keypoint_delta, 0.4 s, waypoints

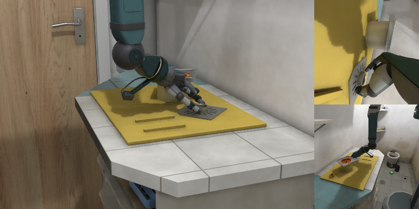R 102 309 1035, 72 67 -19, 27 -2 96, 32, tips 15 14 124, 15 79 125, 6 44 68. Base. Camera 1186, 0 28 96, 100 1 0

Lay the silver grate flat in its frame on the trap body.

R545469502409556503431555483t500501500i500501500m500499506
